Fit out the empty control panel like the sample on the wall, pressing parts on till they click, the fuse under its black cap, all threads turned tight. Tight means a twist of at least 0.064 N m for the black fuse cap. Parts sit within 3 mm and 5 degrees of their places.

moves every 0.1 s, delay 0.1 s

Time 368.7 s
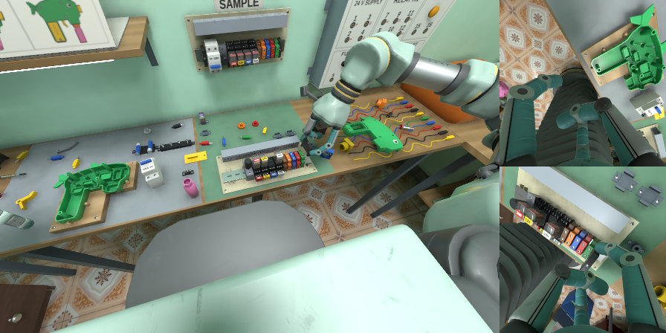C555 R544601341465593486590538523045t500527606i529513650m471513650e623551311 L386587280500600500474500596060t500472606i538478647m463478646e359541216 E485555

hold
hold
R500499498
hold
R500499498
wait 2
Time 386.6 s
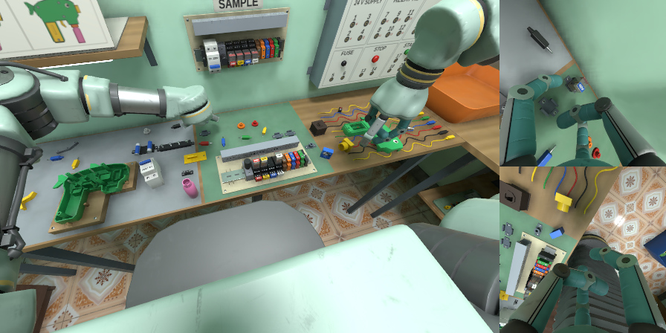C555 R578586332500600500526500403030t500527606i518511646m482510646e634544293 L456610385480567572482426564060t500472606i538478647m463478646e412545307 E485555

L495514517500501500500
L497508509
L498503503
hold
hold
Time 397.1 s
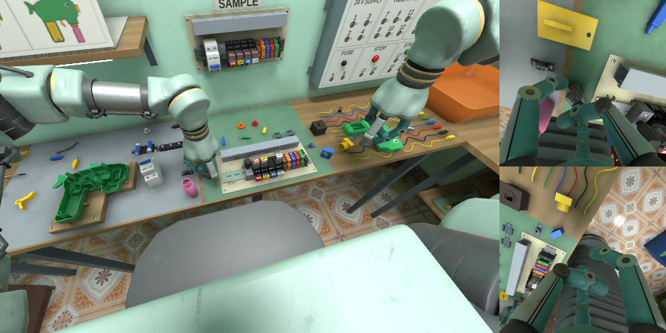C555 R578586332500600500526500403030t500527606i518511646m482510646e634544293 L470616328501600500551500586048t500472606i530483647m470483647e406541303 E485555

Li490505502m510505502
Li491505502m509505502
Li490506501m510505501
Li487507498m513507498
Li488506498m511507498
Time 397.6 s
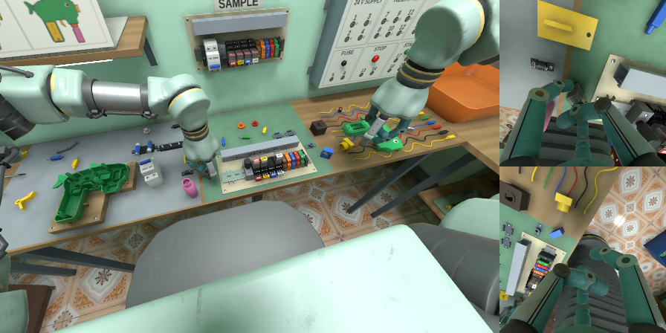C555 R578586332500600500526500403030t500527606i518511646m482510646e634544293 L470616328501600500551500586034t500472606i521488649m479488649e406541303 E485555

Li485507496m514508497
L499499499i484506495m516506496
Lm516504495
Li484503495
hold
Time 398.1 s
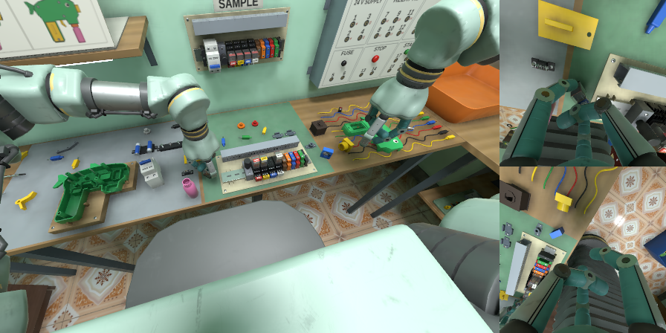C555 R578586332500600500526500403030t500527606i518511646m482510646e634544293 L470615328501600500551500586029t500472606i519493650m481493650e406541303 E485555

hold
L499493500
L500485500
L502471500
L507462499500502500500
L522459500500510501500
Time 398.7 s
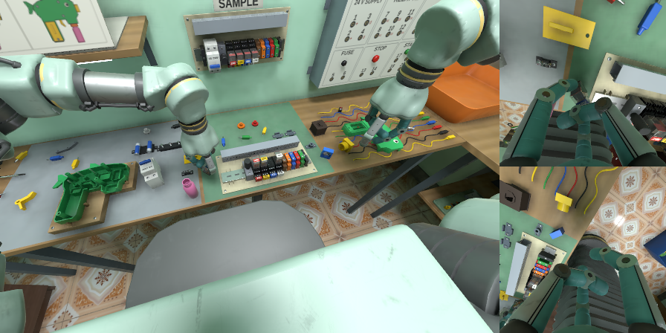C555 R578586332500600500526500403030t500527606i518511646m482510646e634544293 L471607328501600500551500586029t500472606i519493650m481493650e407536302 E485555

L539462502500518501500
L552468504500524501500
L557472505500527500500
L557477504500529500500
L557481504500529499500
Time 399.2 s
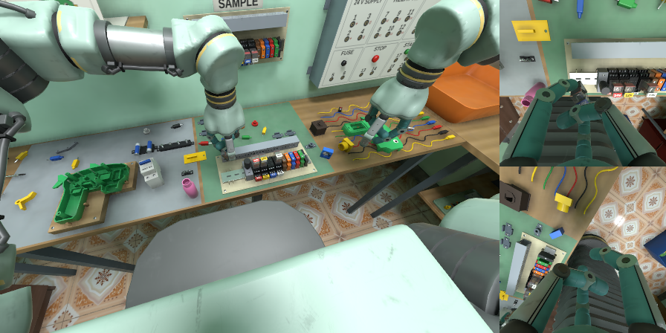C555 R578586332500600500526500403030t500527606i518511646m482510646e634544293 L490594330499600500575501567029t500472606i519493650m481493650e422527306 E485555

L556487504500528499500
L555493504500526499500
L549500503501522499500
L540506502501517499500
L524511501
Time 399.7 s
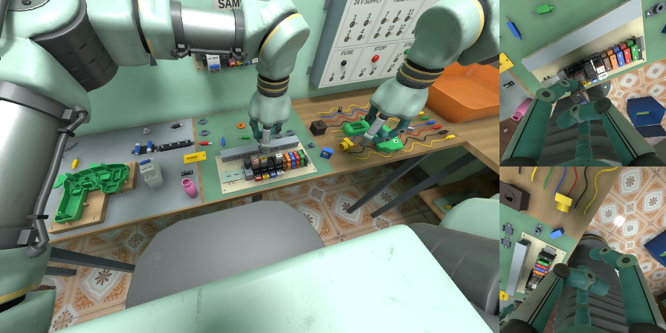C555 R578586332500600500526500403030t500527606i518511646m482510646e633544293 L516591332500600500595501530029t500472606i519493650m481493650e450524309 E485555

L510513500500504499500
L501509499
hold
L499500498501500500500
hold
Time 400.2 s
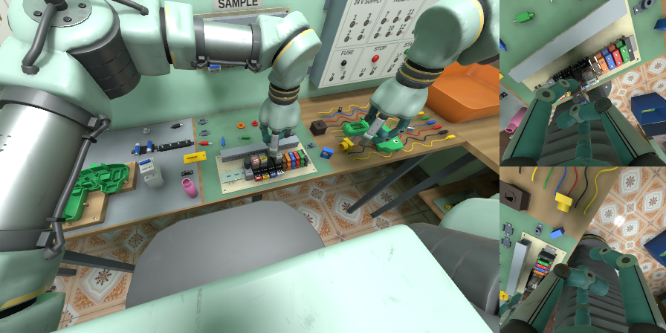C555 R578586332500600500526500403030t500527606i518511646m482510646e633544293 L519595333500600500596500526029t500472606i519493650m481493650e452527310 E485555

hold
hold
L499498499
hold
hold
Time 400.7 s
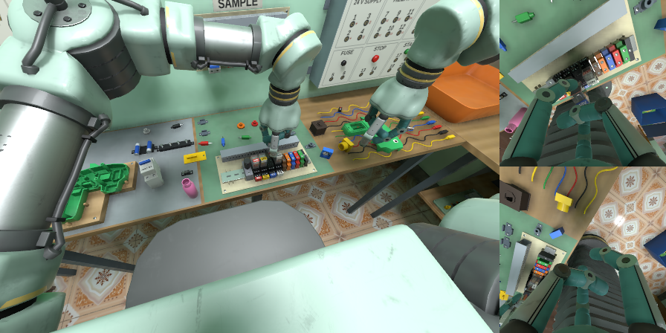C555 R578586332500600500526500403030t500527606i518511646m482510646e633544293 L519595333500600500596500526029t500472606i519493650m481493650e452527310 E485555

L498498499501499495500
L497498499502497492500
L496498500502497492500
L497499499
hold
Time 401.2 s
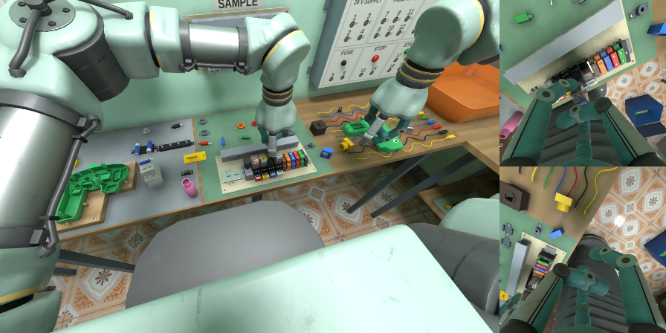C555 R578586332500600500526500403030t500527606i518511646m482510646e633544293 L518595333508600502595492529029t500472606i519493650m481493650e447529311 E485555

hold
hold
hold
hold
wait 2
L499499499
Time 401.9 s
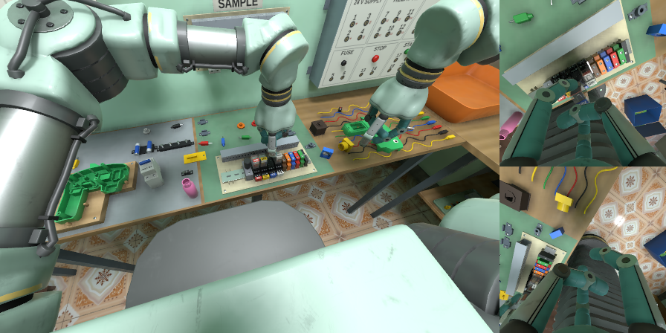C555 R578586332500600500526500403030t500527606i518511646m482510646e633544293 L518595333508600502595492529029t500472606i519493650m481493650e446529311 E485555

L499502499
L499511499
L499520499e500519505
L499523498
L499519499
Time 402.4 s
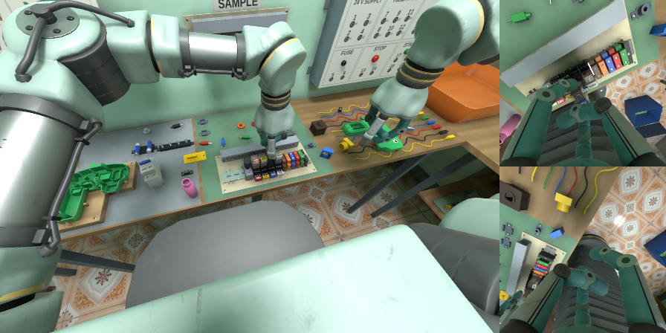C555 R578586332500600500526500403030t500527606i518511646m482510646e633544293 L518600333508600502595492529029t500472606i519493650m481493650e446534312 E485555

L499511499
hold
L500500498
hold
hold
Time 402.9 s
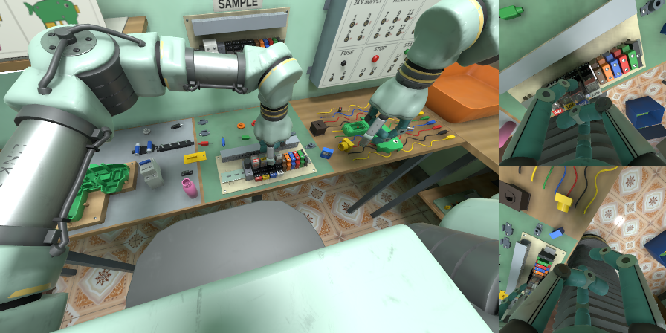C555 R578586332500600500526500403030t500527606i518511646m482510646e633544293 L518605333508600502595492529029t500472606i519493650m481493650e446536313 E485555

hold
L499500498
L500501498501500499500
L500502498
L499503499
L499503499
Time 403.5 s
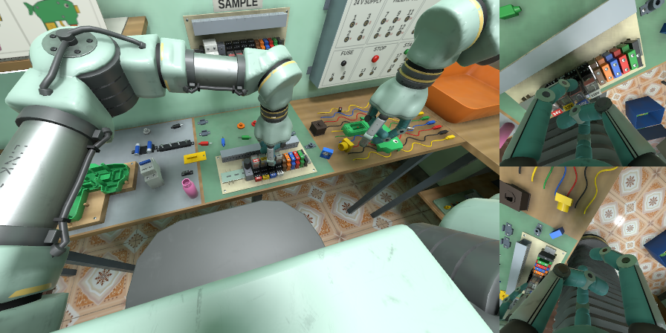C555 R578586332500600500526500403030t500527606i518511646m482510646e633544293 L518605333509600503595491529029t500472606i519493650m481493650e446537313 E485555

L499503499
hold
hold
hold
L499501499
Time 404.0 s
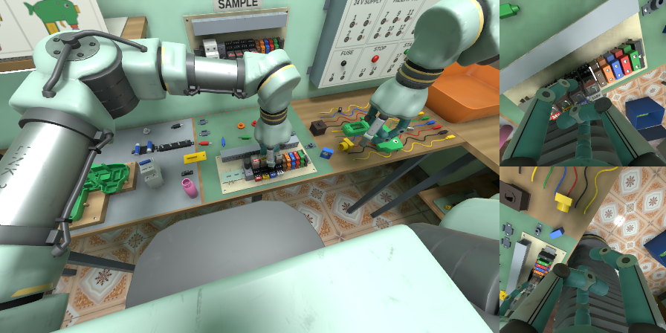C555 R578586332500600500526500403030t500527606i518511646m482510646e633544293 L518607333509600503595491529029t500472606i519493650m481493650e446538313 E485555

L499503499
L499506499
L499507498
L499509499
L500511499
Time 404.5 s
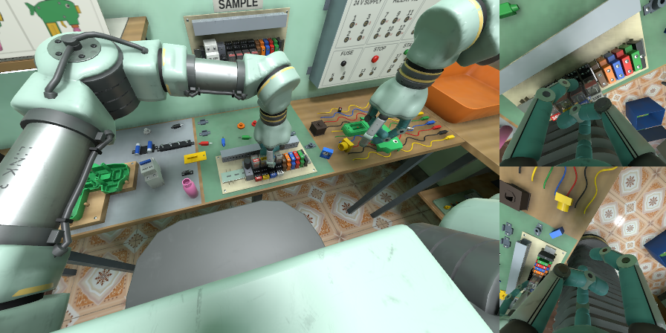C555 R578586332500600500526500403030t500527606i518511646m482510646e634544293 L518608333509600503595491529028t500472606i519495650m481495649e446538313 E485555

L500513499
L500499500
L500498499
hold
hold
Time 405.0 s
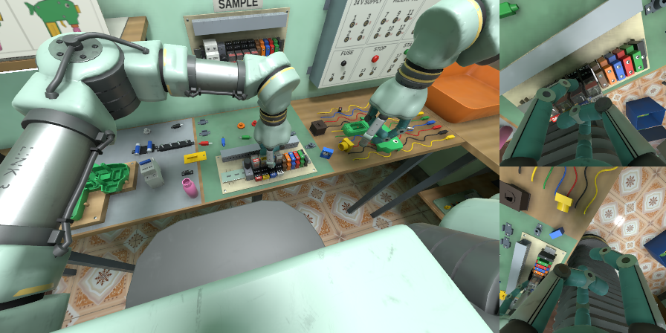C555 R578587332500600500526500403030t500527606i518511646m482510646e633544293 L518608333509600503595491529029t500472606i518494650m481494650e446538313 E485555

hold
hold
Li489501497m511501497
Li513493501m487493501
Li511493500m489494500
Li510494499m490494499
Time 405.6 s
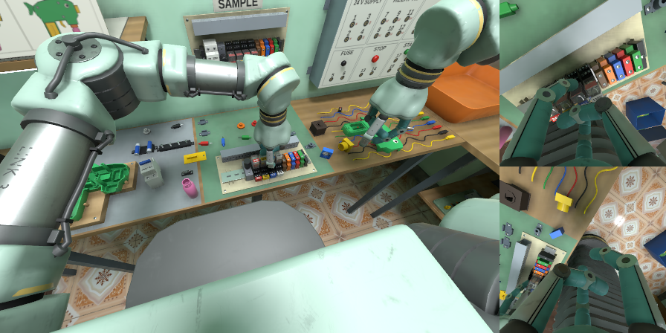C555 R578586332500600500526500403030t500527606i518511646m482510646e633544293 L518608333509600503595491529030t500472606i520494650m480494650e446538313 E485555

Li509493499m491493499
Li509492498m491491498
Li509491498m491491498
Li507493498m494493498
hold
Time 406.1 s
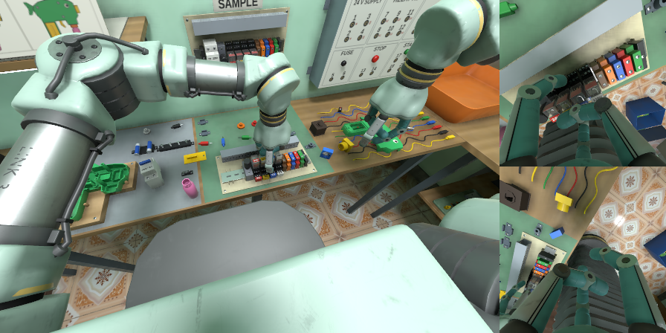C555 R578586332500600500526500403030t500527606i518511646m482510646e633544293 L518608333509600503595491529057t500472606i536481648m463481648e446538313 E485555

Li502498499
hold
hold
hold
L500491498
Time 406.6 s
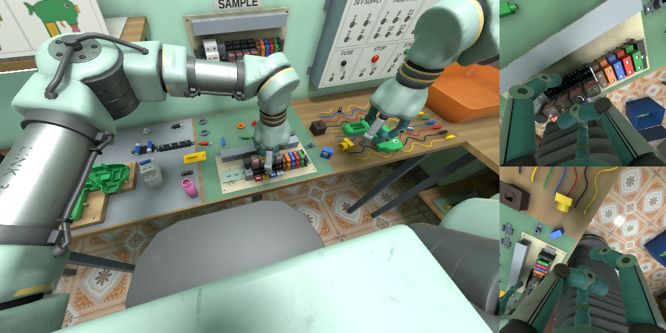C555 R578586332500600500526500403030t500527606i518511646m482510646e633544293 L518608333509600503595491529062t500472606i539478647m461478647e446538313 E485555

L500482498
L500471499
L499467499
L499469499
L499475499
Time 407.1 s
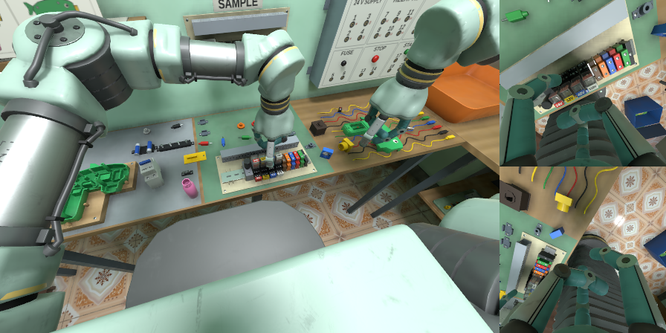C555 R578586332500600500526500403030t500527606i518511646m482510646e633544293 L518597333509600503595491529062t500472606i539478647m461478647e446531311 E485555

L499484499
hold
hold
hold
B500501500
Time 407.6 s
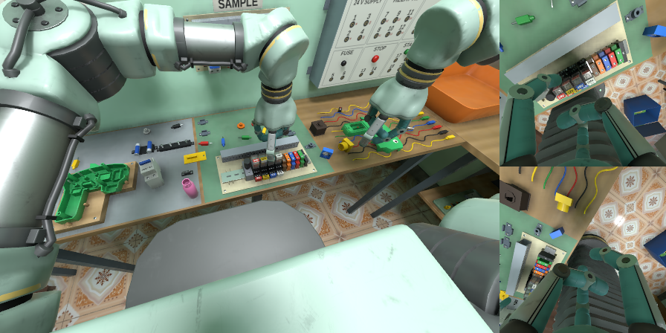C555 R578586332500600500526500403030t500527606i518511646m482510646e633544293 L518593333509600503595491529062t500472606i539478647m461478647e446529311 E485555

B500510500
B501524500
B502538500
B503544500
B502540500
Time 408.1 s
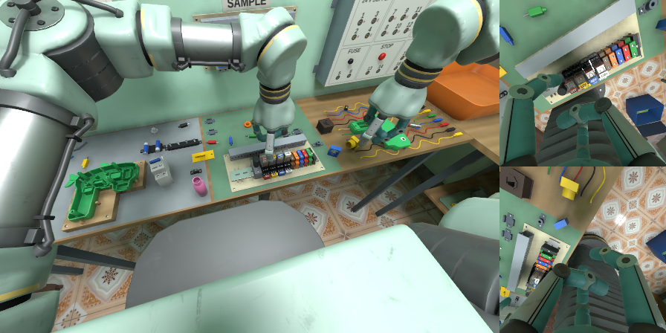C555 R577586332500600500526500404030t500527606i518511646m482510646e632544294 L517593333509600503595491529062t500472606i539478647m461478647e444529311 E485555

B501526500
hold
hold
hold
hold
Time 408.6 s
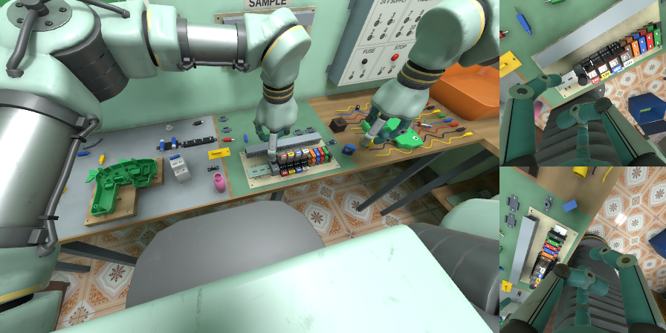C555 R579587332500600500526500403030t500527606i518511646m482510646e633545292 L519594333509600503595491529062t500472606i539478647m461478647e446529311 E485555

hold
hold
hold
hold
hold
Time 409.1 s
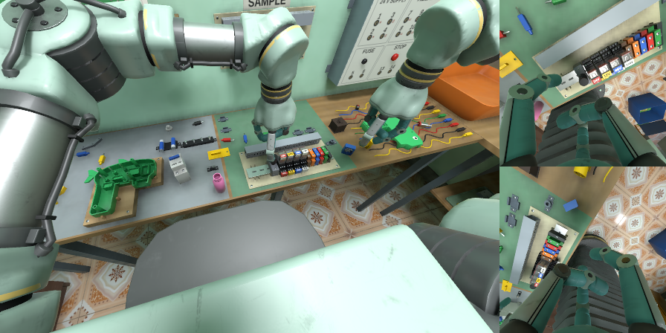C555 R578586332500600500526500403030t500527606i518511646m482510646e634544293 L519593333509600503595491529062t500472606i539478647m461478647e446529311 E485555

hold
hold
hold
E507500
E527500
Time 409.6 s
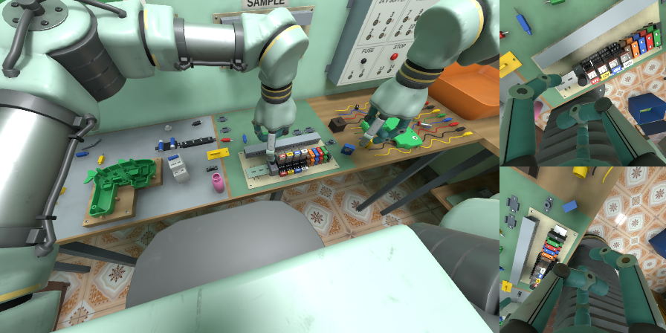C555 R578586332500600500526500403030t500527606i518511646m482510646e634544292 L519593333509600503595491528062t500472606i539478647m461478647e446529311 E485555

E550500
E562500
E551500
hold
hold
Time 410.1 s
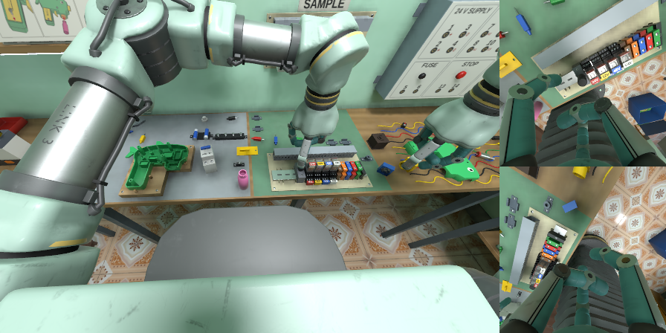C555 R600586310500600500502500400030t500527606i518511646m482510646e644544259 L542594326509600501599491505062t500472606i539478647m461478647e466529322 E499555

hold
hold
hold
hold
L488498501501499500500
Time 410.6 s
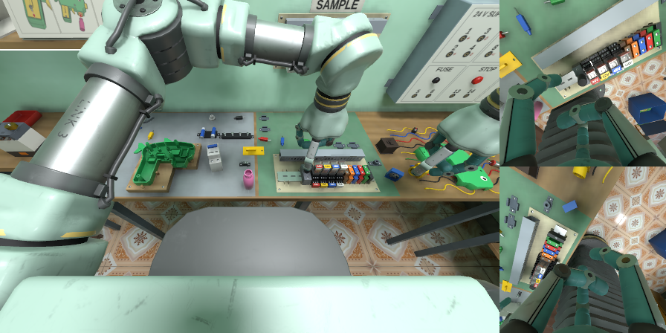C555 R601586309500600500500500400030t500527606i518511646m482510646e644544257 L544594325509600500600491503062t500472606i539478647m461478647e468529323 E500555

L475498505501497500500
L457499510502494499500
L443501514503492499500
L432502516504490499500
L426501517505488499500
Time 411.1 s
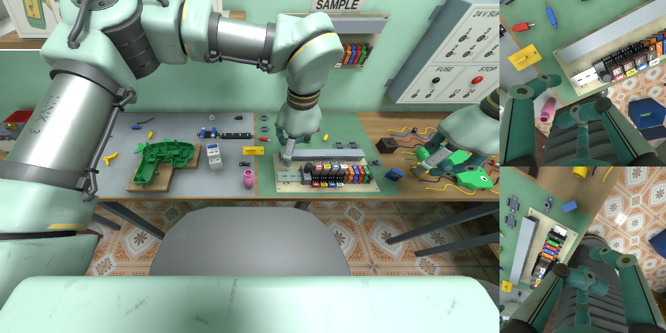C555 R601586309500600500500500400030t500527606i518511646m482510646e644544257 L525594330510599505599489512062t500472606i539478647m461478647e449528325 E500555

L424500518505487499500
L425499518505486498500
L425499518506485498500
L426499517506484498500
L426500517507483497500
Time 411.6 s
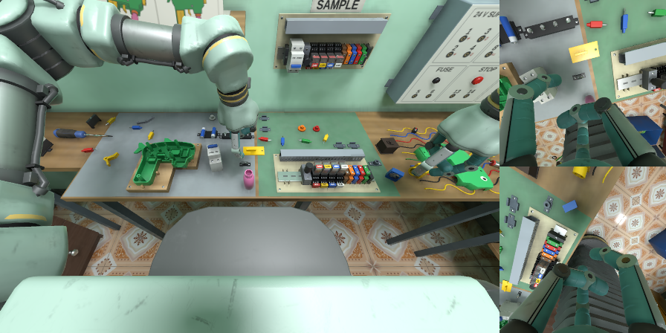C555 R601586309500600500500500400030t500527606i518511646m482510646e645544257 L491594339511598516593484532062t500472606i539478647m461478647e416528319 E500555

L426500517507482496500
L426500518507482496500
L426499518507482496500
L427500517507482495500
L427499517507482494500
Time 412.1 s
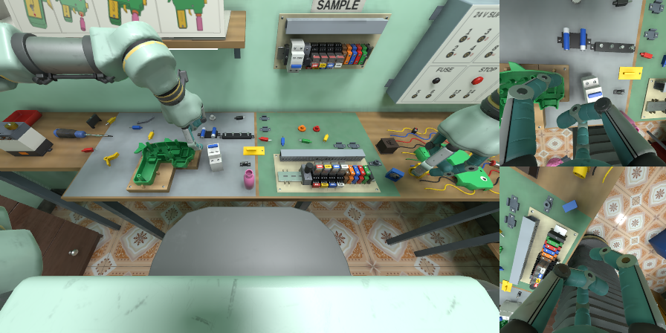C555 R601586309500600500500500400030t500527606i518511646m482510646e645544257 L459594348512595530579473554062t500472606i539478647m461478647e387533303 E500555

L427500517507482493500
L427500518507481493500
L427501517507482492500
R500499499 L427501517507482492500
L427500517508483492500
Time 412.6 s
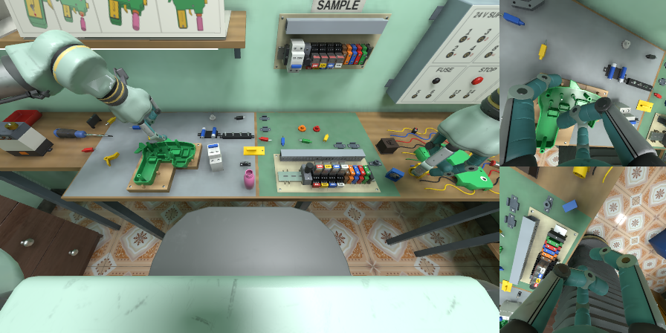C555 R601586309500600500500500400030t500527606i518511646m482510646e645544257 L429595356513590542560460569062t500472606i539478647m461478647e371541286 E500555

L427501518508484492500
L427502518507484492500
L427503518507485491500e489510474
L427504518507486492500
L426506518507487492500
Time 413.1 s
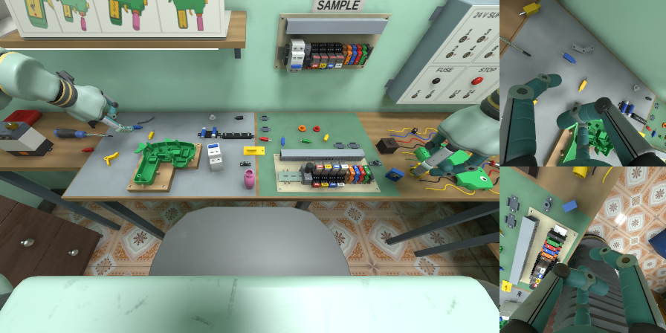C555 R602586309500600500500500400030t500527606i518511646m482510646e645544257 L393596366512582555533444576062t500472606i539478647m461478647e361549267 E500555

L426509517507488493500
L427511518507489493500
L430513518506490495500
L437515518506491496500
L448516517505493497500
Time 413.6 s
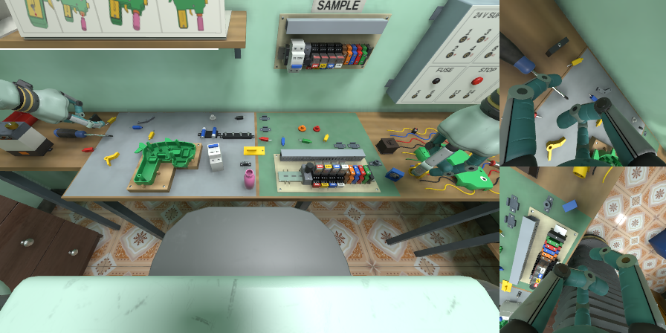C555 R602586309500600500500500400030t500527606i518511646m482510646e645544257 L361602374511576564514435574062t500472606i539478647m461478647e361554266 E500555

L458516514504495498500
L473513512
L484510508502498500500
L494505505
hold
